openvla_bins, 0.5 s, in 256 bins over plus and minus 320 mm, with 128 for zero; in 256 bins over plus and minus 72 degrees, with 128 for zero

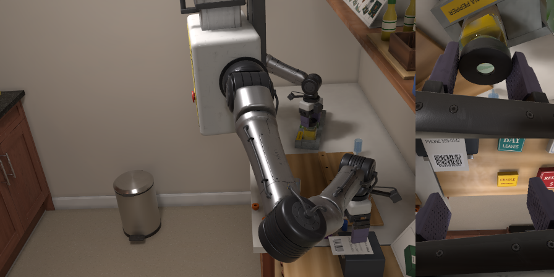R 380 228 1156, 8 87 49, 8 48 -87, 94. L 446 -75 1898, 8 87 49, 80 -35 49, 58. Base. Camera 1861, -8 -87 -49

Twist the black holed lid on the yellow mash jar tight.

128 128 128 128 128 128 255 128 129 128 129 134 131 140 128 128 128
